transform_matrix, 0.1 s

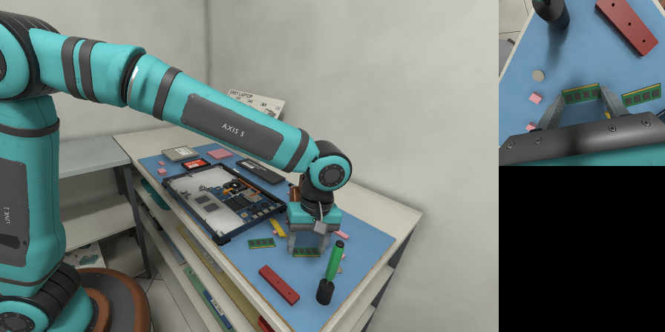R 664 -316 22, 0 0 -100, -90 44 0, 67. Camera 328 -593 431, 46 78 -43, 87 -49 5
matrix: -0.441 -0.897 0.001 0.664 -0.897 0.441 0.002 -0.316 -0.002 0.000 -1.000 0.022; gripper: 0.067

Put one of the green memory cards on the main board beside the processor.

matrix: -0.440 -0.898 0.002 0.664 -0.898 0.440 0.002 -0.317 -0.002 -0.001 -1.000 0.027; gripper: 0.063
